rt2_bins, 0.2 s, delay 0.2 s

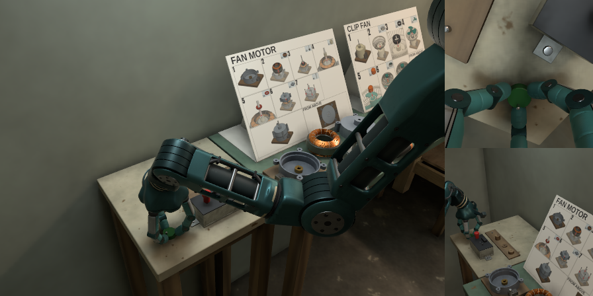R 448 250 15, 0 0 -100, -99 13 0, 22, tips 0 -19 152, 17 10 152, -17 10 152. Base. Camera -24 519 606, 61 -55 -57, -68 -74 -1

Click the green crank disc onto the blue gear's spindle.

0 128 128 130 128 128 128 243 128 128 128 128 128 128 128 128 128 128 128 128
